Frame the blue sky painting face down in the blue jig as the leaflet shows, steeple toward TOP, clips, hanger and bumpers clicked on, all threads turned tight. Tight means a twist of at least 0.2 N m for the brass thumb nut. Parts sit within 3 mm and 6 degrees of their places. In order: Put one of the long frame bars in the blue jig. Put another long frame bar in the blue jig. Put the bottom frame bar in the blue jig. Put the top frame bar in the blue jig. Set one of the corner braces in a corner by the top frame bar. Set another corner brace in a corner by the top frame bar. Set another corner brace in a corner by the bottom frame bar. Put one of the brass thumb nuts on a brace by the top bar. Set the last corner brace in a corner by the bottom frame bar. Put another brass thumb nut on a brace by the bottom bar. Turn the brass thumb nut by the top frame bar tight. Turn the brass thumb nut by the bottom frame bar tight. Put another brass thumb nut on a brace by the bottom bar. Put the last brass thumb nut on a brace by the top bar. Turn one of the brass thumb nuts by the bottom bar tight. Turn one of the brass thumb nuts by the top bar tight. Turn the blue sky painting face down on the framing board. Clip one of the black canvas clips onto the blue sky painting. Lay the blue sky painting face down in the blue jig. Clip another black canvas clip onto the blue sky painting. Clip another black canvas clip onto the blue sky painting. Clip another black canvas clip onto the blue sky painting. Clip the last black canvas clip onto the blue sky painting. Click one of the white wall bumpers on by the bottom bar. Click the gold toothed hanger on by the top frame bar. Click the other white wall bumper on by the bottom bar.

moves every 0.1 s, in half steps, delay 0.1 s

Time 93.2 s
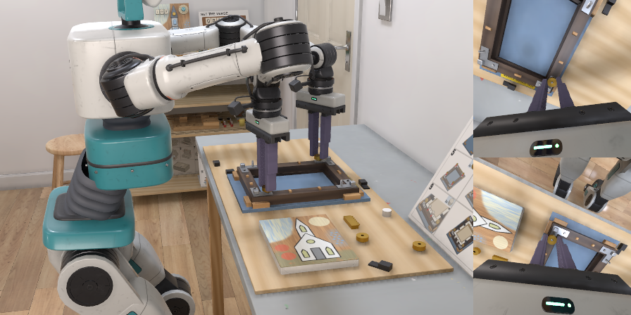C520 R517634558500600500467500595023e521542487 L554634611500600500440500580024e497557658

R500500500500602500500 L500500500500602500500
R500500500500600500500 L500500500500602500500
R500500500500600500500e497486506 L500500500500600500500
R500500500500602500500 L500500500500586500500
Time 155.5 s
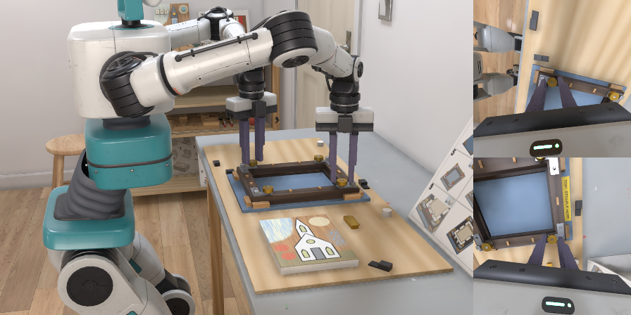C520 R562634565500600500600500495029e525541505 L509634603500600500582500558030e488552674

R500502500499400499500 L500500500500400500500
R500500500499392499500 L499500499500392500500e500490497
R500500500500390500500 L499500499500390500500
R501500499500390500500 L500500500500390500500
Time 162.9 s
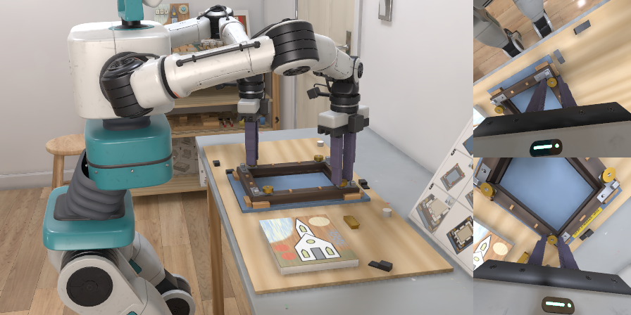C520 R562634566501600500569500573029e526545503 L509634603500600500509500600030e488551674

R499500501500390500500 L500500500500390500500e499490501
R500500500500390500500 L500500500500390500500
R500500500500390500500 L500500500500390500500
R501500499500390500500e500506497 L500500500500390500500e500488497
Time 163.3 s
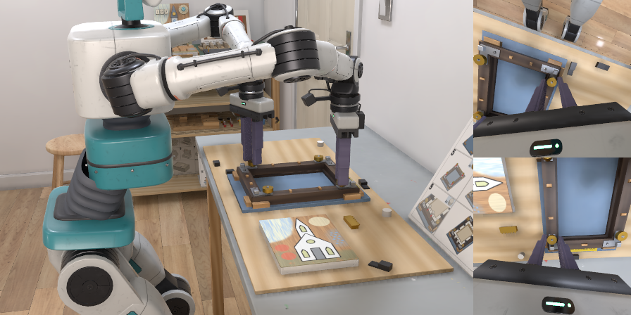C520 R561634566500600500492500600029e526548502 L509634603500600500433500574030e488549673

R500500500500390500500 L500500500500390500500
R499500501500390500500 L500498500499390499500
R500502500500390500500 L500500500499390499500
R500500500500390500500 L500500500500390500500e500490497
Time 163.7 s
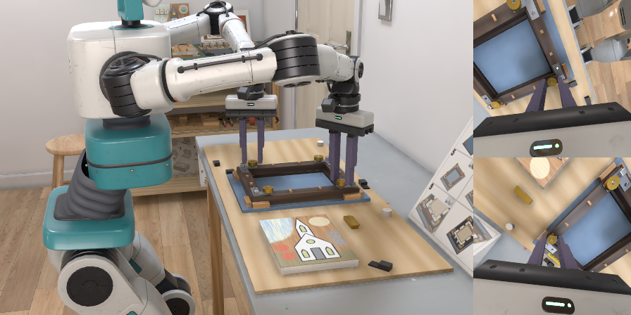C520 R562634565500600500421500562029e526550501 L509634603500600500400500500030e488548673

R500500500500390500500 L500500500500390500500
R500500500500390500500 L500500500500390500500
R500500500500390500500 L500500500500390500500e500488494
R500500500500390500500 L500500500500390500500
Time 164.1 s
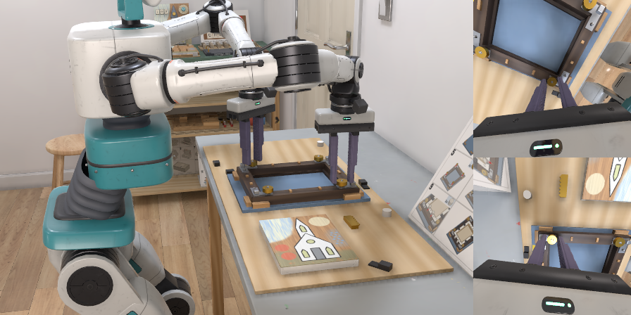C520 R562634565500600500401500483029e527552500 L509634603500600500433500426030e488546672

R500500500499390501500e500502503 L500500500500390500500
R500500500499390501500 L500500500500390500500
R500500500500390500500 L500500500500390500500
R501500499500390500500 L500500500500390500500e497484497
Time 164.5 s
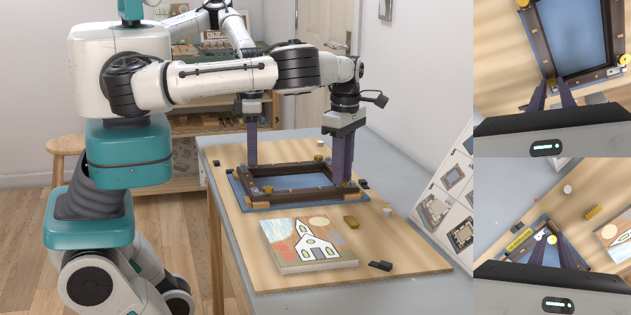C520 R562634566499600500446499416029e527554501 L509634603500600500510500400030e488544671

R500500500500390500500 L500500500500390500500
R500500500500392500500 L500500500500392500500
R500500500500408500500 L500500500500408500500
R500500500500430500491e500498500 L500500500500430500491
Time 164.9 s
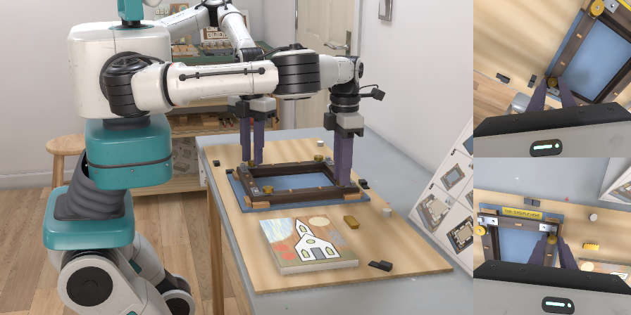C520 R562634565500600500526500403029e527556500 L509634603500600500580500440030e487541671

R500500500500460500500 L499500499500460500500
hold
L500500500
hold
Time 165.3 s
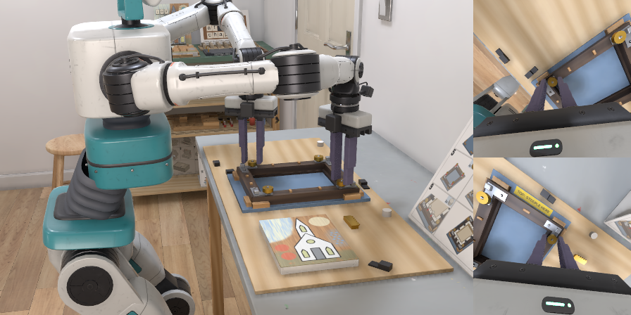C520 R562634565500600500556500417029e527555500 L509634603500600500595500470028e488540670

hold
hold
hold
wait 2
R500500500500528500500 L501500501500526500500
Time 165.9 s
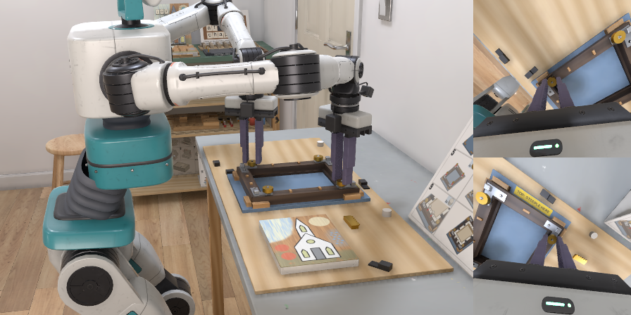C520 R562634565500600500556500417023e527555500 L509634603500600500595500469024e487540670

R500500500500558500500 L501500501500556500500
R500500500500582500500 L501500501500580500500
R500500500500598500500 L501500501500598500500e500506503
R500500500500606500500 L500500500501604499500
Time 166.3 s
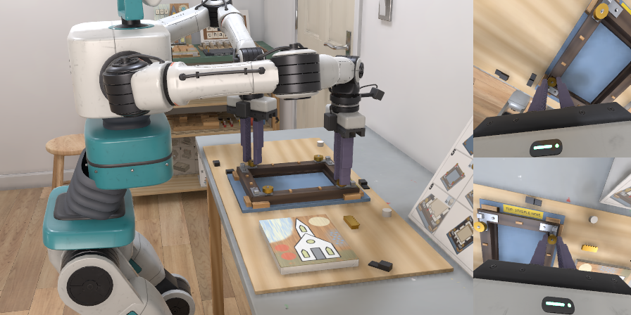C520 R562634565500600500512500401023e527555500 L509634603500600500571500430024e488542671

R500500500500608500500e499488501 L500500500501606499500
R500500500500608500500 L500500500500606500500
R500500500500608500500 L500498500500606500500
R500500500500608500500 L500498500500606500500
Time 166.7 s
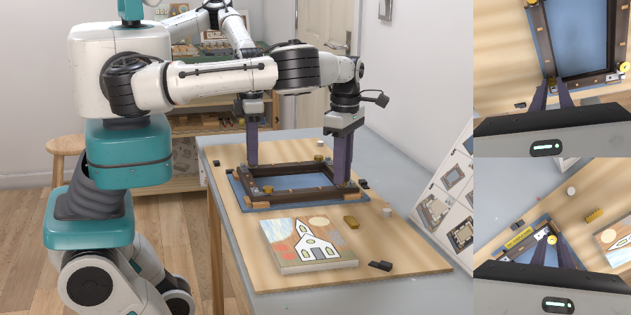C520 R562634565499600500436500423023e527553500 L509634603500600500500500400024e488543671

R500500500500608500500 L500500500500606500500
R500500500500608500500 L500500500500604500500e500504503
R500500500500608500500 L500500500500604500500
R500500500500608500500e497486500 L500500500500606500500
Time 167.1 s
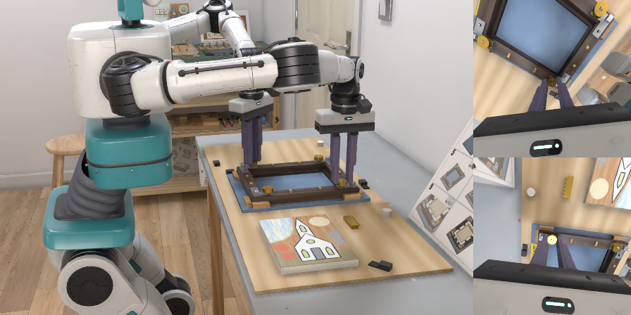C520 R562634566500600500400500494023e527552500 L509634603500600500428500430024e488546672

R500500500500608500500 L500500500500606500500
R500500500500608500500 L500498500500606500500
R500498500500608500500 L500498500500606500500
R500498500500608500500 L500500500500606500500e500502500
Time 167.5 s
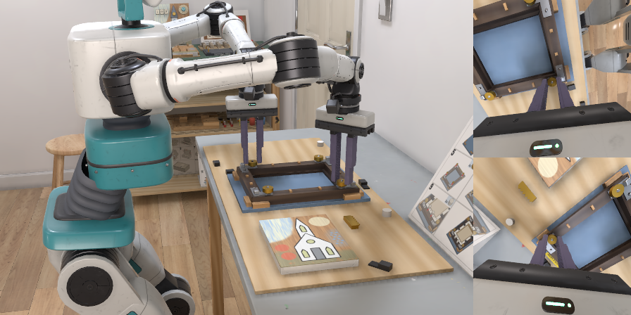C520 R562634565500600501427499569023e526550501 L509634603500600500400500503024e488548673

R500498500500608500500e499484507 L500500500500606500500
R500498500500608500500 L500498500500606500500
R500500500500608500500 L499498501500604500500
R500500500500608500500 L497500500500604500500
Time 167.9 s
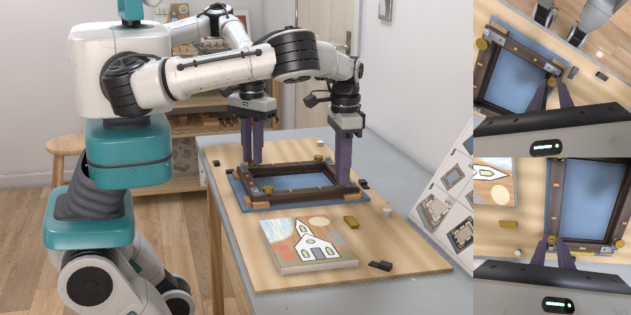C520 R562634565500600501500499600023e526547501 L509634603500600499432500574024e488549674

R500498500500608500500 L497500500500606500500
R500498500499608501500 L500500500500606500500e501502499
R500498500500606500500 L500498500501602499500
R500498500500590500500e497484509 L500498500501588499500
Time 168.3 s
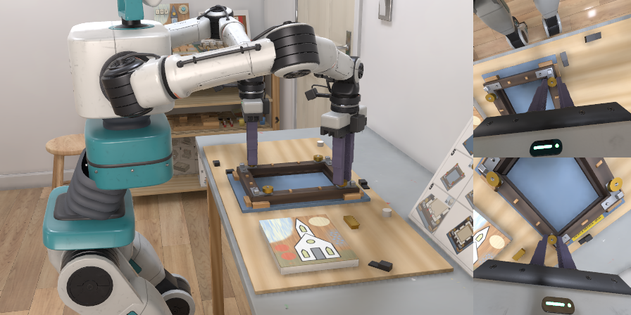C520 R562634565500600500573500568023e526545503 L509634603500600499505501600024e488551674

R500498500500568500510 L500500500500568500506
R500500500500540500506 L500500500500538500500
hold
hold
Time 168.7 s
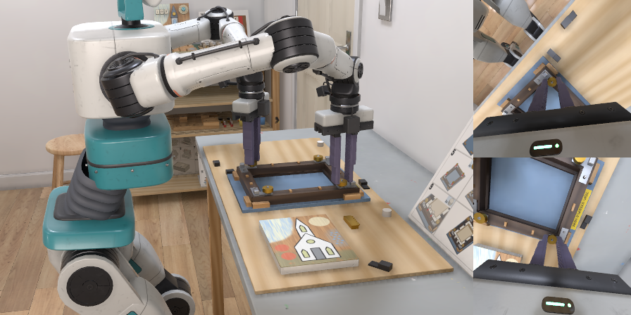C520 R562634565500600500595499532031e525543504 L509634603500600500545500589029e488552674

R500500500497494500500 L500500500500496500500
R500498500497474500500 L500498500500476500500
R500496500500450500500 L500498500500450500500
R500498500501424501500 L500498500500426500500
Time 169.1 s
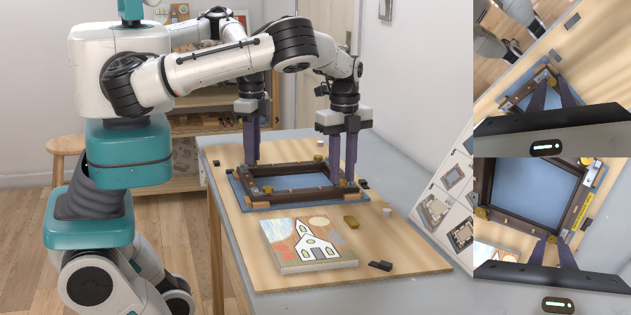C520 R562634566501600499590500544029e525543504 L509634603500600500533500594030e488552674

R499500499500408500500 L500500500500410500500e500490497
R500500500500402500500 L501500501500402500500
R500500500500400500500 L503500503500400500500
R500500500500400500500 L504500504499402501500
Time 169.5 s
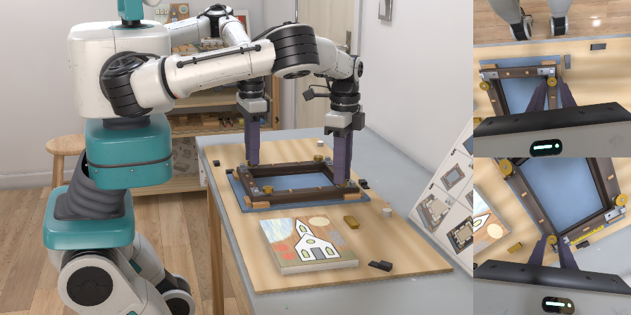C520 R562633566500600500541500591029e526546503 L509634603500600500466500594030e488550674

R499502499500400500500e501506496 L503500506499404501500e496490501
R497500500500400500500 L502500507500418500500
R497498497500400500500 L500500506500438500500
R497500497500400500500 L500504503500464500500
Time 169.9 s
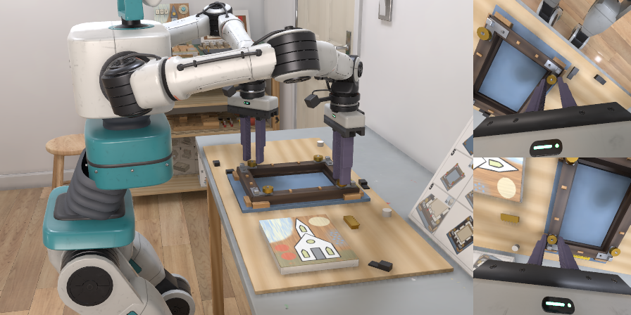C520 R561633565500600500467500594029e526548502 L510634605500600500416500554030e487549674

R499500496500402500500 L500508500
R498502493500416500500 L500510500
R500500494501436501500 L500510500
R500504497500464500500
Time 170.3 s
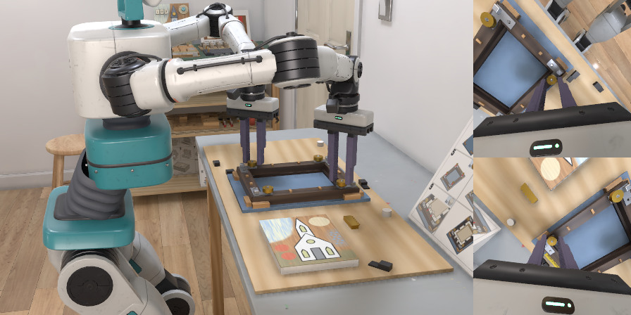C520 R561634564500600500416500554029e526550499 L510635605500600500411500545030e488549674

R499508499500488500500
R497510500
R500510500500500500470 L500500500500500500470
hold
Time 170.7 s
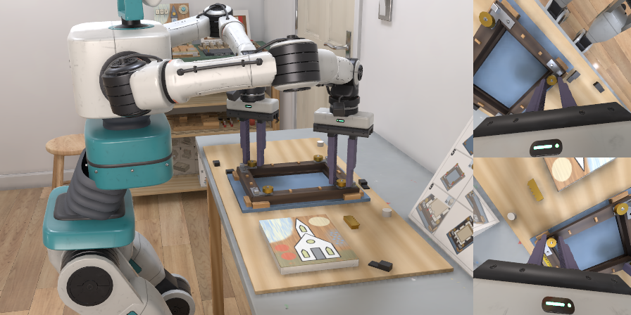C520 R561635564500600501410500544029e526551499 L510636605500600500411500545030e488550674

hold
hold
hold
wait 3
R499500501500526500500 L501500499500524500500
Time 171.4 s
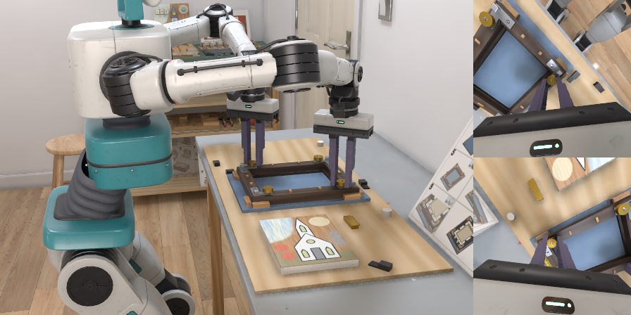C520 R561636564500600501410500544023e526552499 L510636605500600500411500545023e488550674

R497500503500556500500e499488504 L504500499500552500500
R497500503500578500500 L503500497500574500500
R497500506500594500500 L504500496500588500500
R497500506500602500500 L503500494500594500500
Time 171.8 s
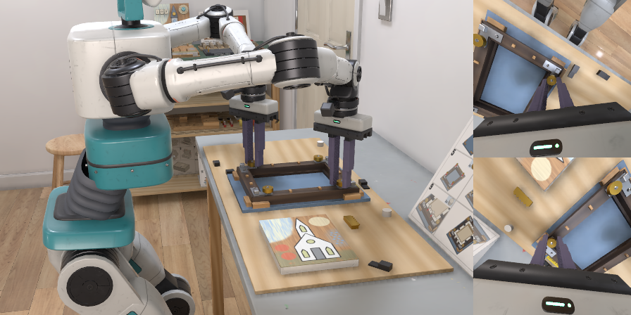C520 R560636564500600500432500573023e526550500 L510636604500600500431500572023e488551674

R500500506500600500500 L503500494500596500500e504498493
R500500506500586500500 L501500496500598500500
R501500504500568500500 L500500494500598500500
R501500501500540500500 L499500496500596500500
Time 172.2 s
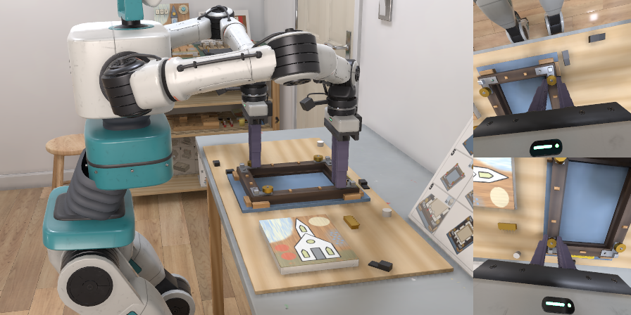C520 R560636565500600500496500600023e526548501 L511636603500600500496500600023e489551673

L499500496500594500500
L497500497500582500500
L497500497500566500500
L497500500500540500500e501496496
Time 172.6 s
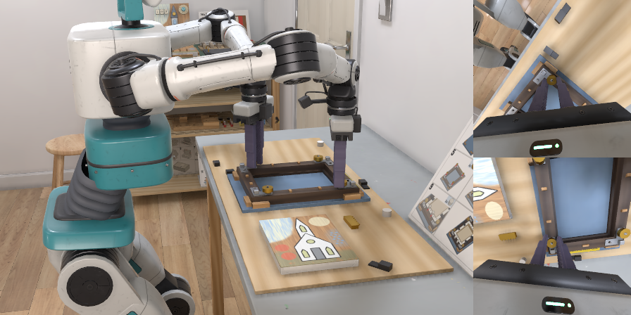C520 R560636566500600500512500599023e526548502 L511636602500600500558500581023e489553673

hold
L497500503
hold
hold
hold
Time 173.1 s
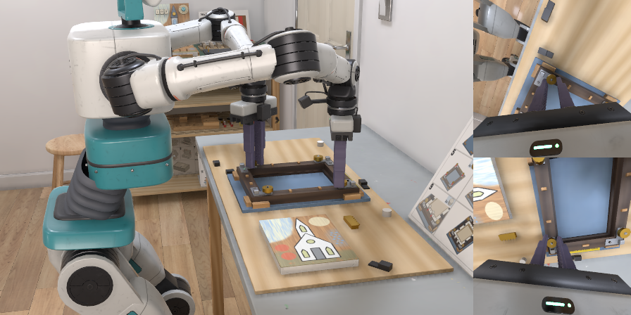C520 R560636566500600500512500599023e526548501 L511636602500600499570501571024e489553673

hold
L497500503503504500510
L497500503503504500508
hold
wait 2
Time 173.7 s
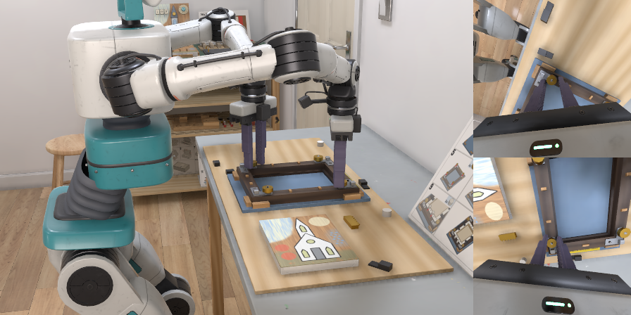C520 R560636566500600500512500599023e526548501 L510636602500600500571500570034e489553672

hold
R501500501500512500500 L500492500
R501500501500530500500 L500476500
R501500501500536500500 L498466482499486501538
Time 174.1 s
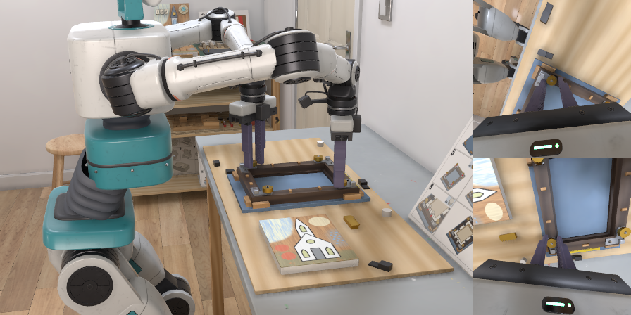C520 R560636566500600500515500599023e526548502 L510635602500600500572500570032e489552672

L494468449499460501500
L489478417500438500500
R503500500 L486492397500424500500
L484498390500416500500e535484395
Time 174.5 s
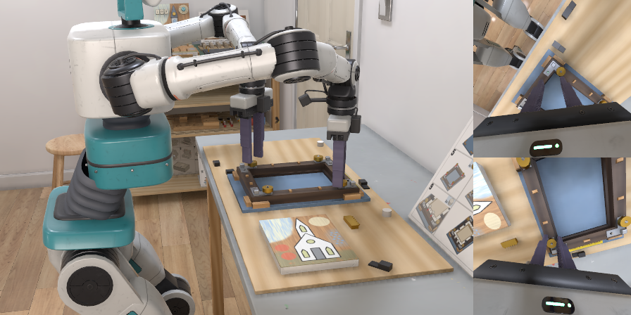C520 R560636566500600500528500596023e526548502 L509629592500600500551500586053e493549664

Re499492501 L484500390500416500500e527484392
L486500400500424500500
L489500417497436500500
L492500439497454500500
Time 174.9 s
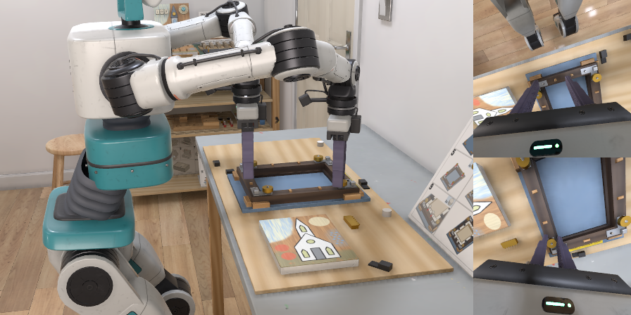C520 R560636566500600500529500596023e526547502 L505629568500600501492499600070e499546641

L495500462499470499500
L497500480499484499500
L500500492
hold
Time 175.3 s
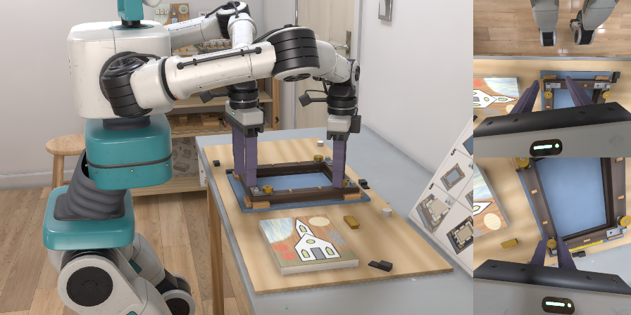C520 R560636566500600500529500596023e526547502 L504629559500600500467500594070e500545632

hold
hold
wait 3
R503500500500502497510
R503500500500502497509
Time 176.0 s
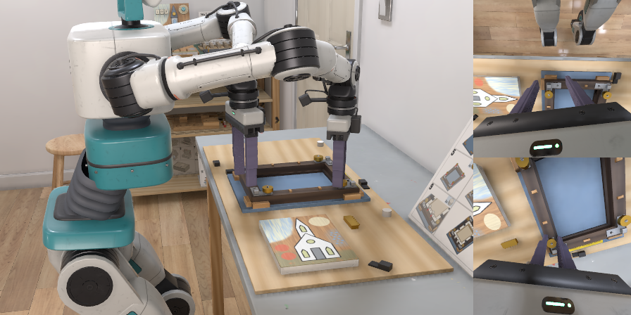C520 R560636566500600500529500596023e526547502 L504628559500600500467500594070e500546632

hold
R503500500500502500500
hold
hold
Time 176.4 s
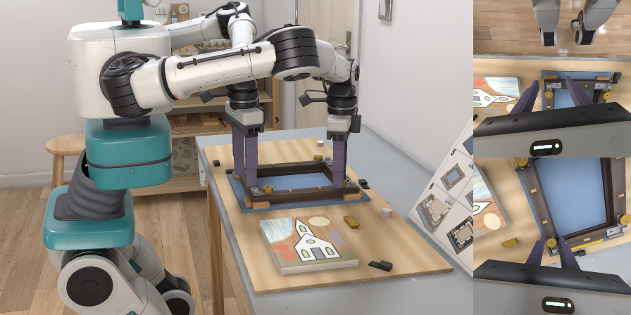C520 R560636566500600500530500595033e526547502 L504629559500600500467500594070e500546632

R497492500
R499476499
R496466487500484500538
R487466465496456499500
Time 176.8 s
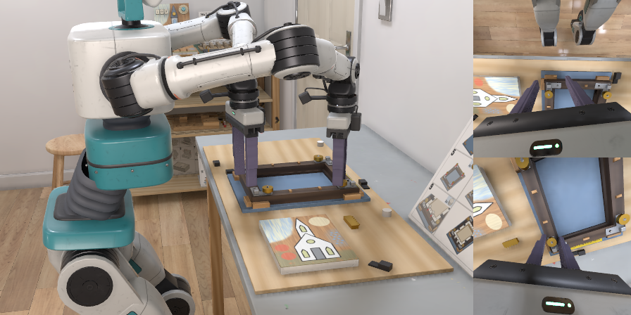C520 R560633566500600500530500595032e526546502 L504629559500600500467500594070e500546632

R478476442493432499500
R473486427490416499500
R472494420490408499500
R472498420490404496500
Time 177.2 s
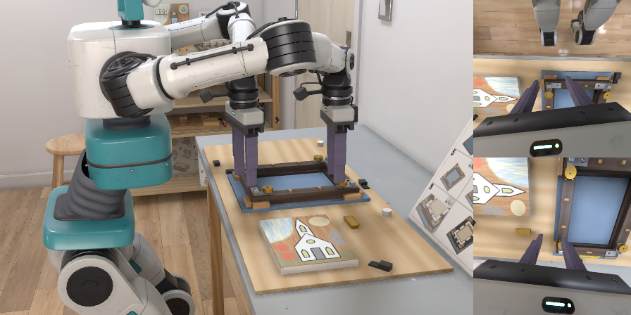C520 R556628555503600496484504599060e523543491 L504629559500600500467500594070e500546632

R473498424491404494500e463494423
R473496424493406493500
R473496424496406493500
R473498427497406492500
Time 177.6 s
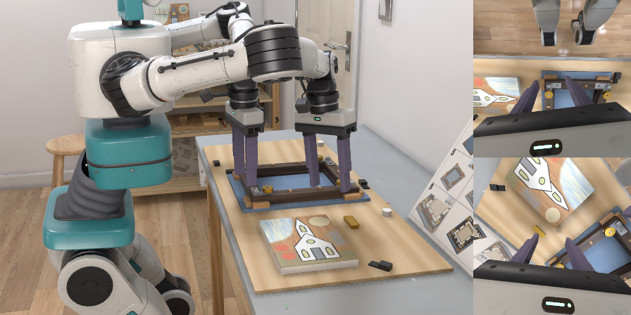C520 R550627538511599495423512563070e514543473 L504628559500600500467500594070e500546632

R472498428497406492500
R472496428497406492500
R478496445500426494500 Le501508501
R488498475500464497500 Le506530506
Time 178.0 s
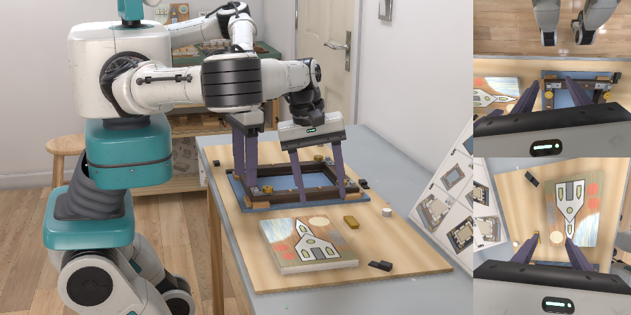C520 R544626522519598505402519497070e497550452 L504629559500600500467500594070e500546632

Le509550508
Le509560506
R500502497499498501500 Le506554503
R490500473501468499500 L508500483496500496500
